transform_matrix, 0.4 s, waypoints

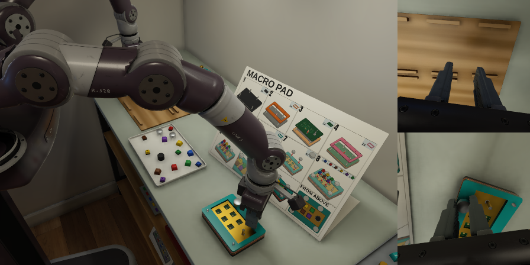R 568 -271 45, -1 0 -100, -71 -70 1, 21. L 365 441 120, -1 -1 -100, -15 99 0, 36. Base. Camera 321 -674 683, 20 75 -63, 96 -27 -1
right matrix: 0.704 -0.711 -0.010 0.568 -0.711 -0.704 0.003 -0.271 -0.009 0.005 -1.000 0.045; gripper: 0.021
left matrix: -0.989 -0.148 -0.007 0.365 -0.148 0.989 -0.005 0.441 0.007 -0.004 -1.000 0.120; gripper: 0.036
base: 0.000 0.000 0.000

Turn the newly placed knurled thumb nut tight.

right matrix: -0.145 -0.989 -0.009 0.568 -0.989 0.145 0.003 -0.271 -0.002 0.010 -1.000 0.044; gripper: 0.014
left matrix: -0.989 -0.148 -0.006 0.365 -0.148 0.989 -0.005 0.441 0.007 -0.004 -1.000 0.120
